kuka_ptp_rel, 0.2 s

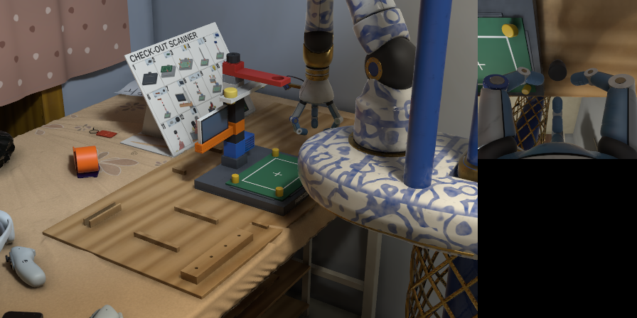R joints 25 35 -16 127 27 21 58, 335 -226 94, 0 1 -100, -53 -85 0, 46, tips 0 -31 133, 27 15 132, -27 16 133. Torso joints 571. Base. Camera -429 1369 829, 48 -77 -42, -85 -53 -1

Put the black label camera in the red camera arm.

PTP_REL {A1 0.78, A2 1.07, A3 0.89, A4 0.04, A5 0.84, A6 -1.40, A7 -0.57}
